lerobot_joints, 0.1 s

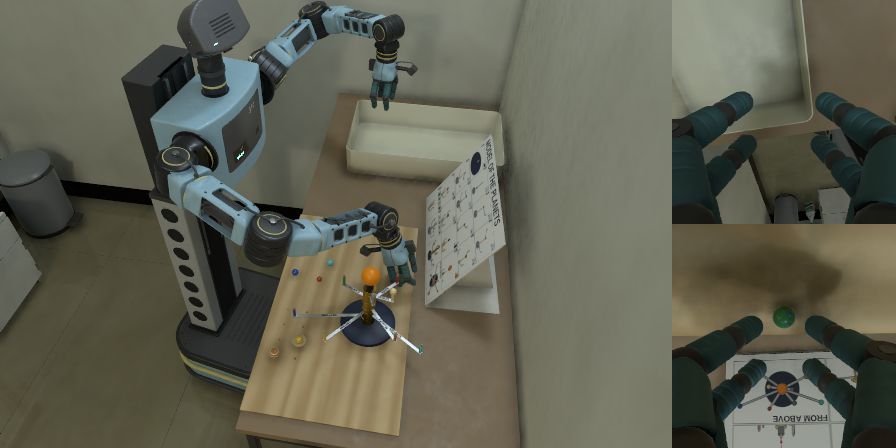R joints 81 23 -101 78 66 -60 -36, 597 -74 41, 37 6 -93, -17 99 0, 29, tips 19 -22 131, 19 23 131, -19 22 131, -19 -22 131. L joints 145 82 -127 115 104 -103 122, 387 371 272, 0 0 -100, 0 -100 0, 43, tips 19 30 131, 19 -29 131, -19 -29 131, -19 29 131. Torso joints 668. Base. Camera 738 -1008 1175, -24 66 -71, 94 34 0
{"right_j1.pos": 81.0, "right_j2.pos": 22.9, "right_j3.pos": -100.6, "right_j4.pos": 78.0, "right_j5.pos": 66.3, "right_j6.pos": -60.2, "right_j7.pos": -36.0, "right_grip.pos": 26, "right_thumb_x.pos": 18.7, "right_thumb_y.pos": -22.3, "right_thumb_z.pos": 131.2, "right_index_x.pos": 18.6, "right_index_y.pos": 22.5, "right_index_z.pos": 131.4, "right_middle_x.pos": -18.6, "right_middle_y.pos": 22.4, "right_middle_z.pos": 131.1, "right_ring_x.pos": -18.6, "right_ring_y.pos": -21.9, "right_ring_z.pos": 130.9, "left_j1.pos": 144.9, "left_j2.pos": 81.6, "left_j3.pos": -126.8, "left_j4.pos": 114.5, "left_j5.pos": 104.0, "left_j6.pos": -103.1, "left_j7.pos": 122.1, "left_grip.pos": 38, "left_thumb_x.pos": 18.6, "left_thumb_y.pos": 29.6, "left_thumb_z.pos": 131.0, "left_index_x.pos": 18.6, "left_index_y.pos": -29.4, "left_index_z.pos": 131.0, "left_middle_x.pos": -18.6, "left_middle_y.pos": -29.4, "left_middle_z.pos": 131.0, "left_ring_x.pos": -18.6, "left_ring_y.pos": 29.4, "left_ring_z.pos": 131.0, "t1.pos": 667.9, "forward.pos": 0.0, "left.pos": 0.0, "turn_left.pos": 0.0}

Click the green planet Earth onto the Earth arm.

{"right_j1.pos": 79.8, "right_j2.pos": 21.8, "right_j3.pos": -100.8, "right_j4.pos": 75.7, "right_j5.pos": 65.8, "right_j6.pos": -59.0, "right_j7.pos": -36.6, "right_grip.pos": 26, "right_thumb_x.pos": 18.7, "right_thumb_y.pos": -22.3, "right_thumb_z.pos": 131.3, "right_index_x.pos": 18.6, "right_index_y.pos": 22.9, "right_index_z.pos": 131.4, "right_middle_x.pos": -18.6, "right_middle_y.pos": 22.5, "right_middle_z.pos": 131.0, "right_ring_x.pos": -18.6, "right_ring_y.pos": -21.6, "right_ring_z.pos": 130.9, "left_j1.pos": 145.0, "left_j2.pos": 81.6, "left_j3.pos": -126.8, "left_j4.pos": 114.6, "left_j5.pos": 104.0, "left_j6.pos": -103.1, "left_j7.pos": 122.1, "left_grip.pos": 38, "left_thumb_x.pos": 18.6, "left_thumb_y.pos": 29.5, "left_thumb_z.pos": 131.3, "left_index_x.pos": 18.6, "left_index_y.pos": -29.4, "left_index_z.pos": 131.5, "left_middle_x.pos": -18.6, "left_middle_y.pos": -29.4, "left_middle_z.pos": 131.5, "left_ring_x.pos": -18.6, "left_ring_y.pos": 29.4, "left_ring_z.pos": 131.5, "t1.pos": 667.9, "forward.pos": 0.0, "left.pos": -0.1, "turn_left.pos": 0.0}
